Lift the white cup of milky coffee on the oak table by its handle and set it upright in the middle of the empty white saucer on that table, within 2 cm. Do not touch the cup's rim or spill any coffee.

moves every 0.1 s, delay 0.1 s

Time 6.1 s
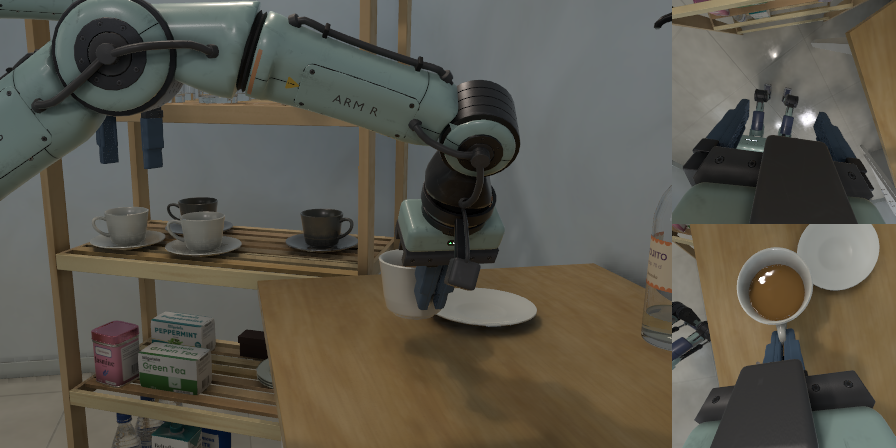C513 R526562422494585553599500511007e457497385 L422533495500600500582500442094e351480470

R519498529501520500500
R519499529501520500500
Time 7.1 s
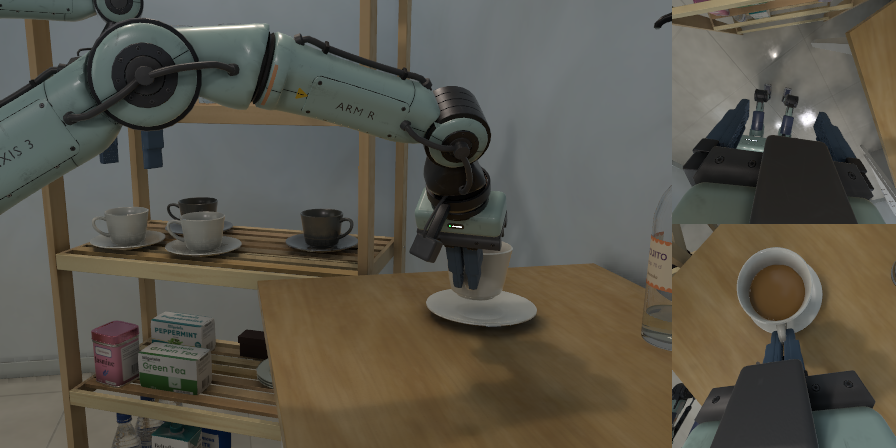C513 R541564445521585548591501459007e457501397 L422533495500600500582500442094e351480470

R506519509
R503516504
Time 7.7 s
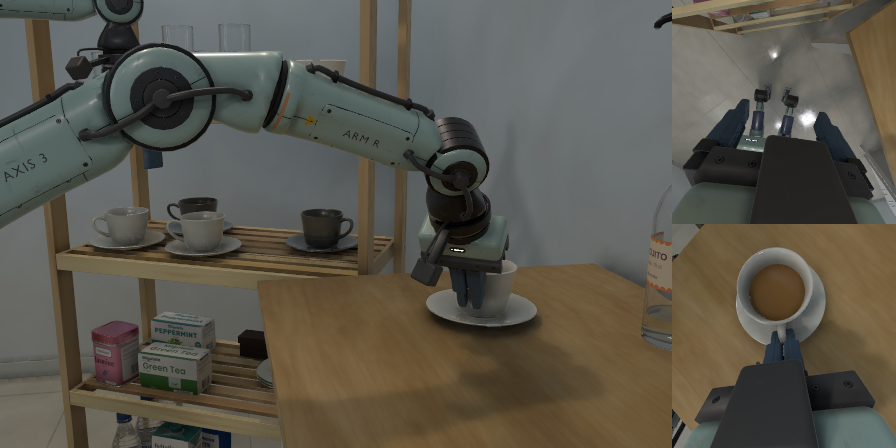C513 R544571448523585548590500456007e460505400 L422533495500600500582500442094e351480470

hold
hold
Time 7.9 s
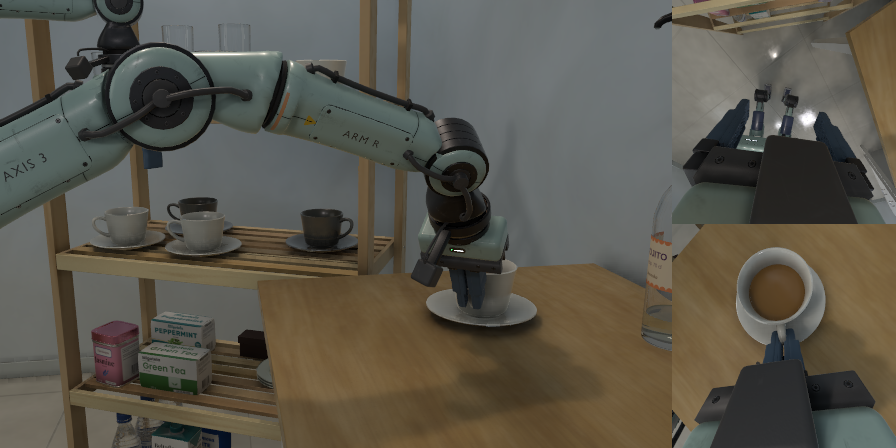C513 R544571448523584548590500456007e460505400 L422533495500600500582500442094e351480470

hold
hold
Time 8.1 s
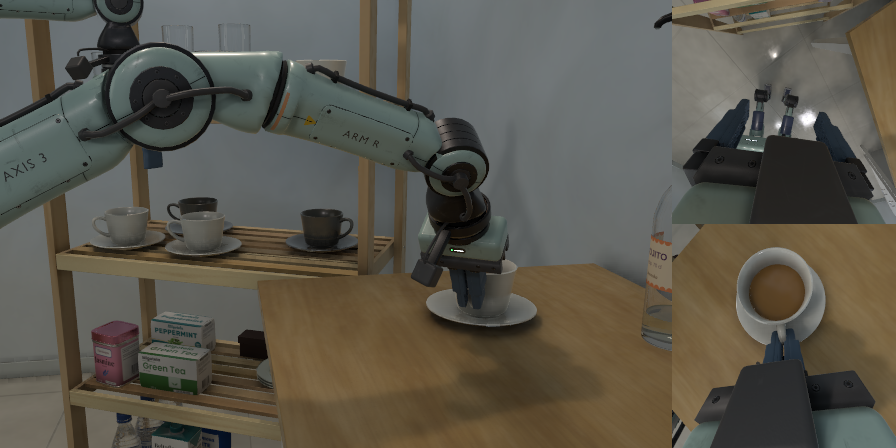C513 R544571448523584548590500456007e460505400 L422533495500600500582500442094e351480470

hold
R500501500499500500526
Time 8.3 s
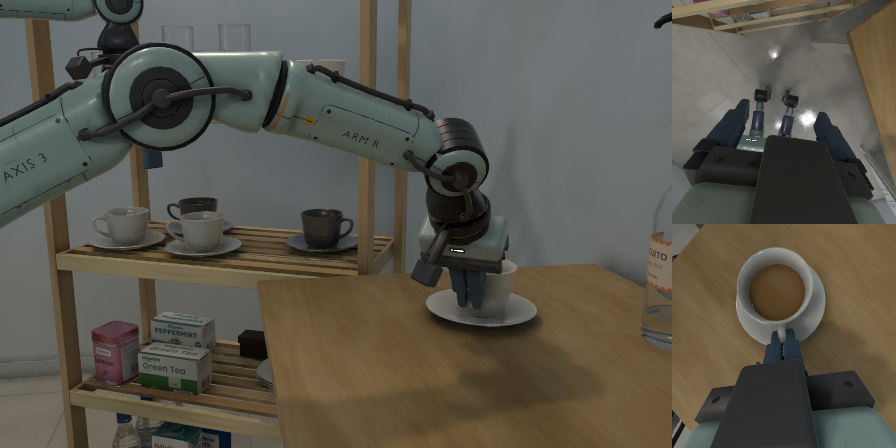C513 R544571448523584548590500456007e460505400 L422533495500600500582500442094e351480470

hold
hold
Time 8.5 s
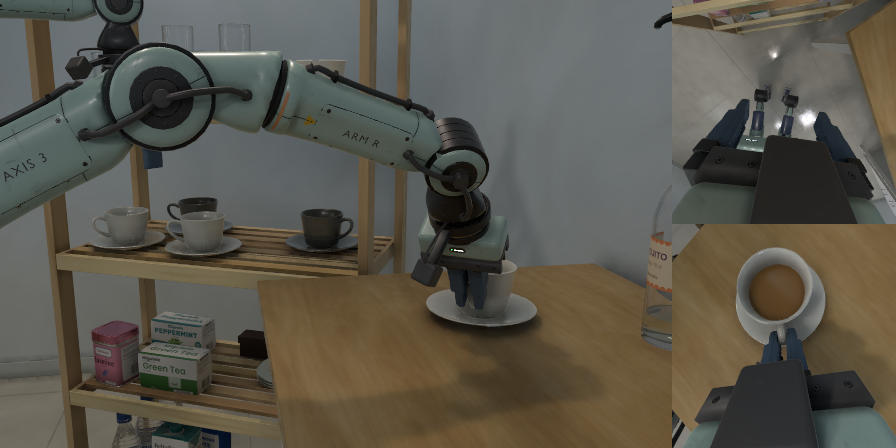C513 R544571448523585548590500456028e460505400 L422533495500600500582500442094e351480470

hold
R499498499500500500523
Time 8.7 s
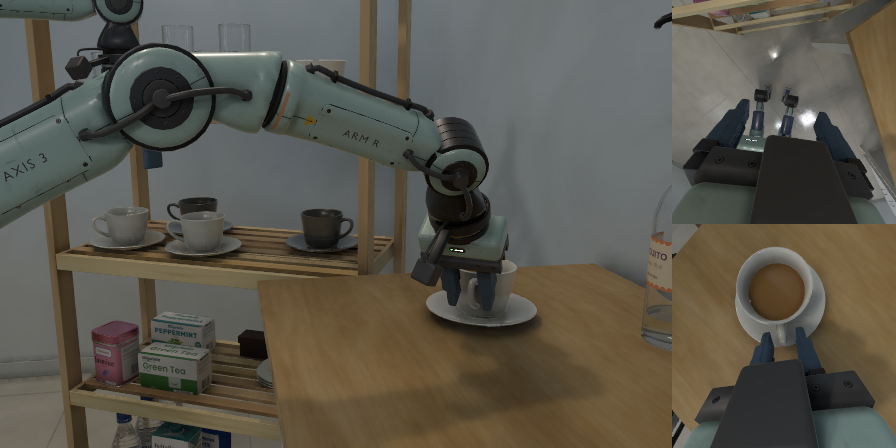C513 R544571448523585547590500456033e460505400 L422533495500600500582500442094e351480470

R497491495
R495481490500500500523
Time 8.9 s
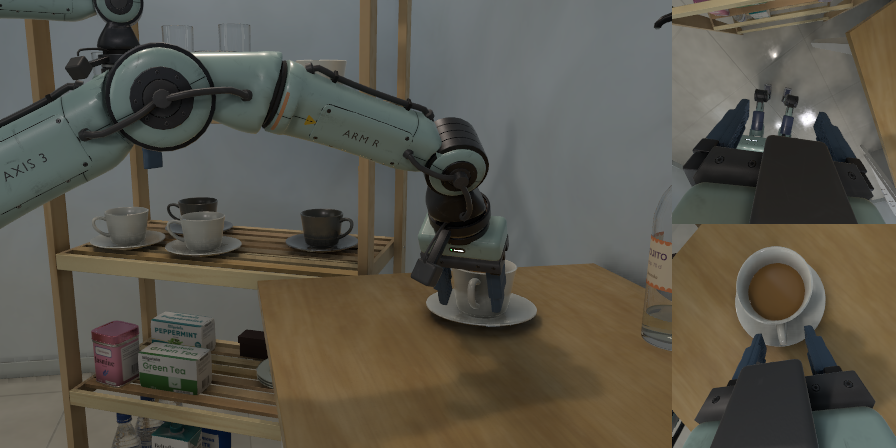C513 R544571448523585547590500456056e459505400 L422533495500600500582500442094e351480470

R492468483
R489459477500500500514
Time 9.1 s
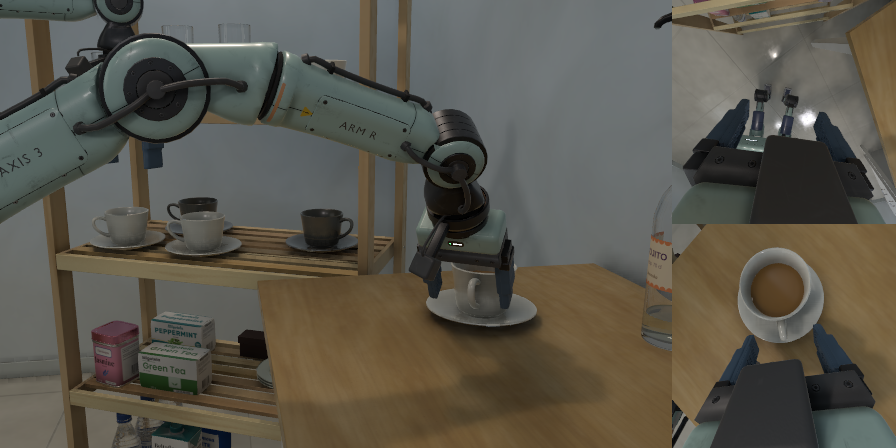C513 R543568446523585547590500456080e459504399 L422533495500600500582500442094e351480470

R488453474
R487454475
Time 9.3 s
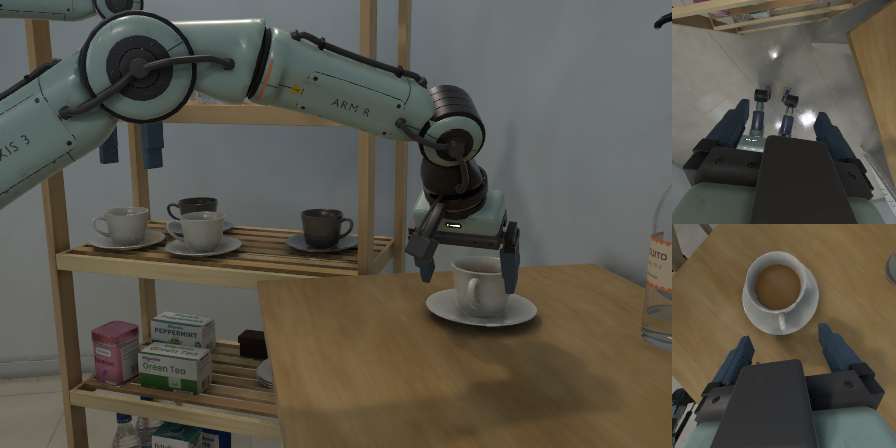C513 R540559441523585547590500456094e455496396 L422533495500600500582500442094e351480470

R490462479
R493474485
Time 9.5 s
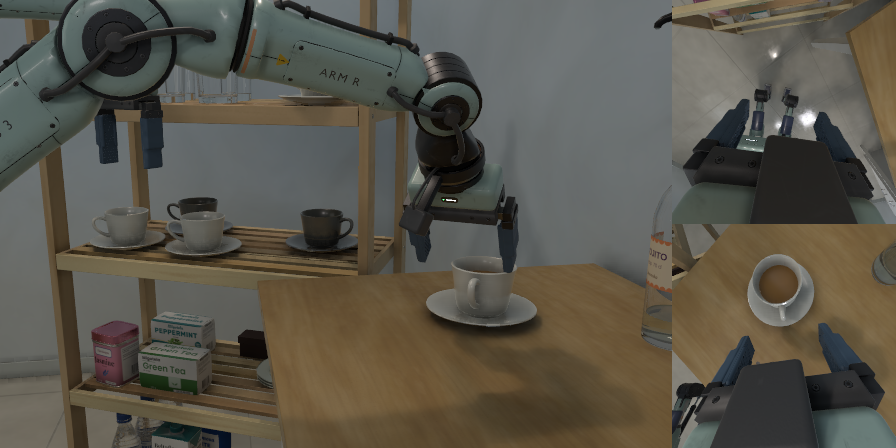C513 R539553438524585548590500456094e453494394 L422533495500600500582500442094e351480470

R496486492
hold
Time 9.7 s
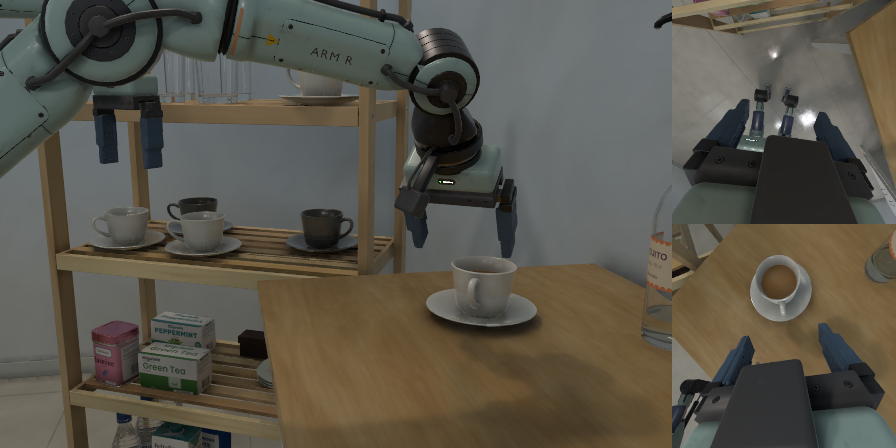C513 R538549436523585547590500456094e451491392 L422533495500600500582500442094e351480470

hold
hold
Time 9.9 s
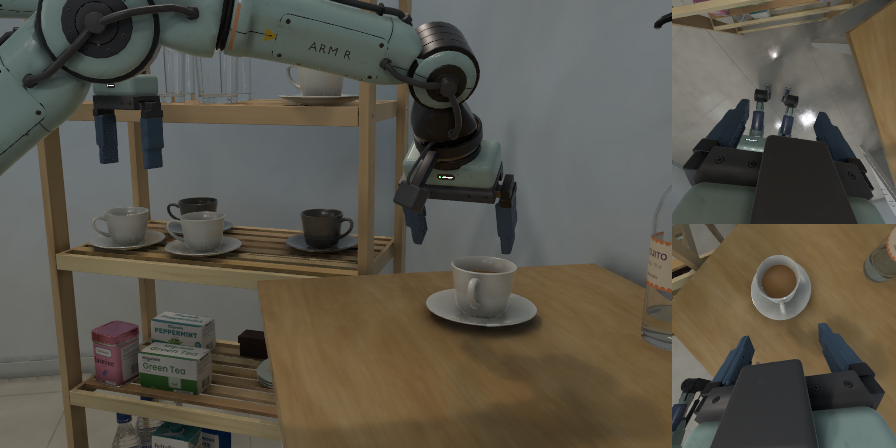C513 R537548435523585547590500456094e451491392 L422533495500600500582500442094e351480470

hold
hold
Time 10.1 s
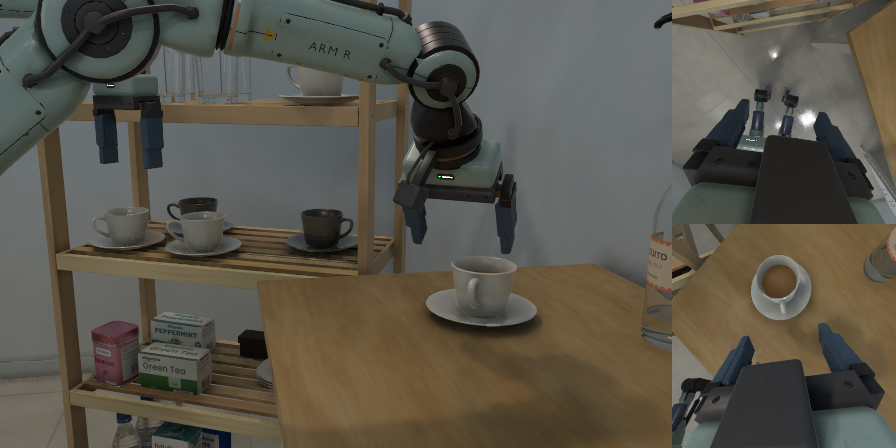C513 R537548435523585547590500456094e451491392 L422533495500600500582500442094e351480470

hold
hold
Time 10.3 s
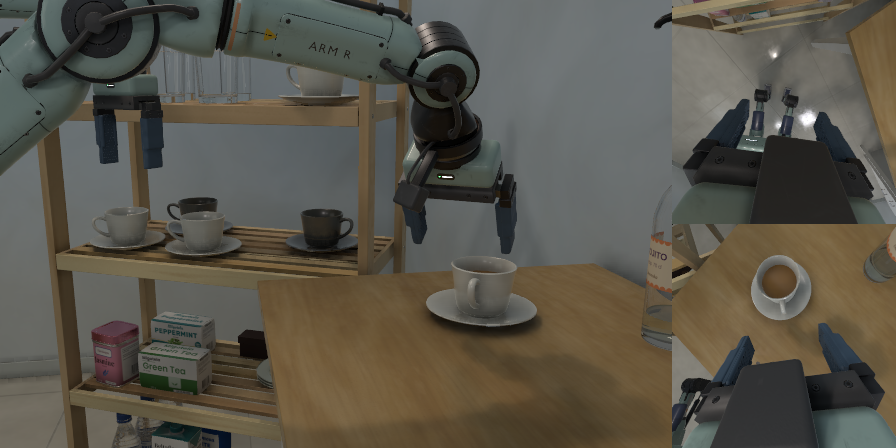C513 R537548435523585547590500456094e451491392 L422533495500600500582500442094e351480470

hold
hold
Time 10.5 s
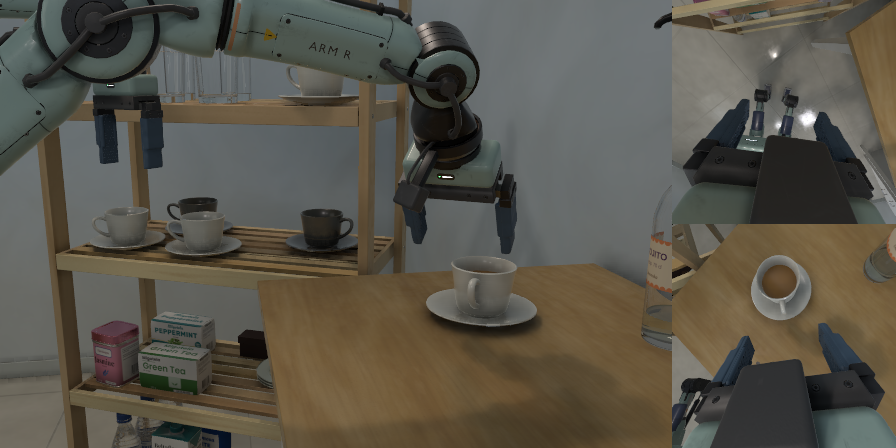C513 R537548435523585547590500456094e451491392 L422533495500600500582500442094e351480470

hold
hold
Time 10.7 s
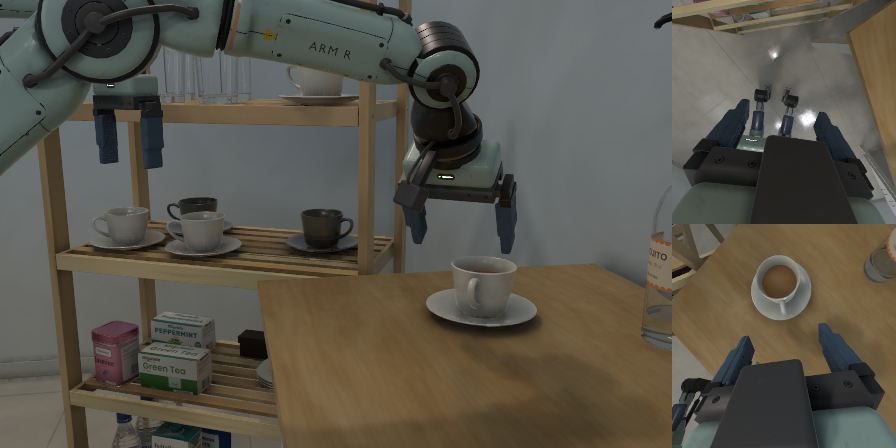C513 R537548435523585547590500456094e451491392 L422533495500600500582500442094e351480470

hold
hold
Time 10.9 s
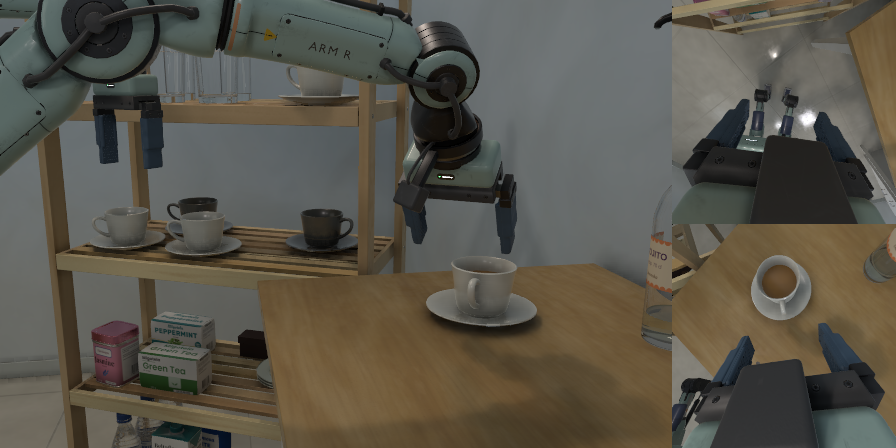C513 R537548435523585547590500456094e451491392 L422533495500600500582500442094e351480470

hold
hold
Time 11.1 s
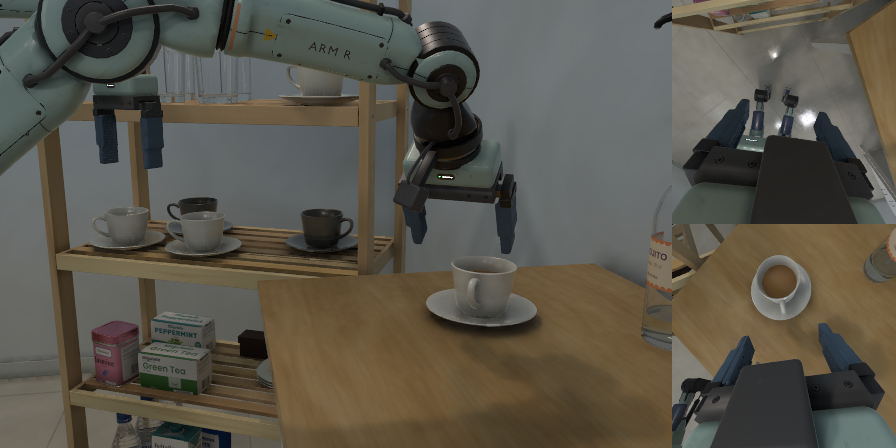C513 R537548435523585547590500456094e451491392 L422533495500600500582500442094e351480470

hold
hold
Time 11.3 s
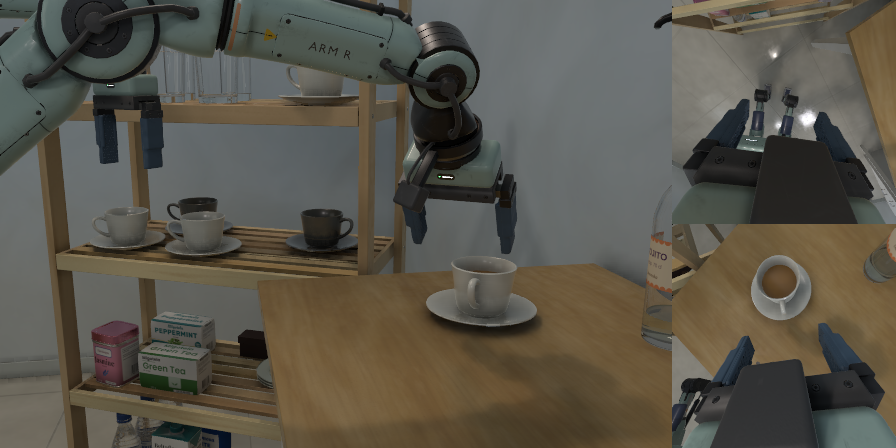C513 R537548435523585547590500456094e451491392 L422533495500600500582500442094e351480470

done
